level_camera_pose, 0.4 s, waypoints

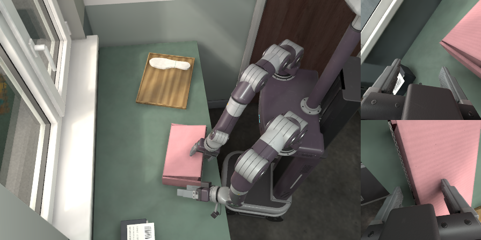R 100 1428 683, -29 96 6, -94 -30 15, 80. L 24 1374 493, -89 38 25, 45 76 46, 80. Base. Camera 1541, 0 85 52, 100 0 0
R525857421471596506406470515080 L506844373411538525545576546080 B500500500

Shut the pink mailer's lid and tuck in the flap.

R526863420477597505404477516080 L502840371414547520550584518080
